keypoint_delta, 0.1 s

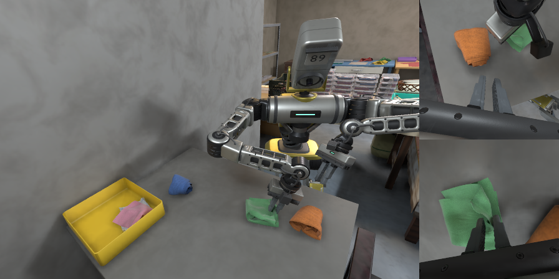R 195 610 572, -32 94 9, 92 33 -21, 16. L 369 507 601, -43 88 -19, -40 0 92, 14. Base. Camera 637, -4 45 89, 100 8 0

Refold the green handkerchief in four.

R501500499502500500502500500 B500500500
